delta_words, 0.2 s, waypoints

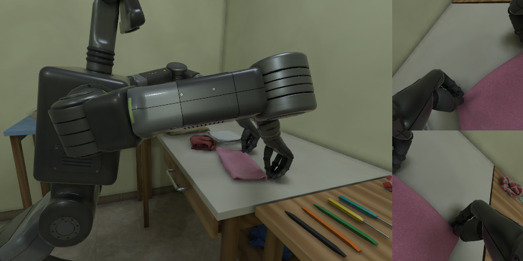R 257 324 680, -22 97 -7, 93 23 27, 0, tips 14 46 122, 21 51 125, 6 49 125, -12 47 122, -28 49 109. L 223 322 887, -22 98 -2, -97 -22 -10, 0, tips 15 -38 125, 21 -52 126, 4 -52 126, -12 -47 121, -28 -49 109. Base. Camera 1139, 1 26 96, 100 -4 0

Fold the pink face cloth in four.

R up 2 tipaway 0t505525487i498482492m499492496r500501500l500500500 L left 1 down 3 tipaway 0t504466483i498519491m501510495r500500500l500499500 B500500500
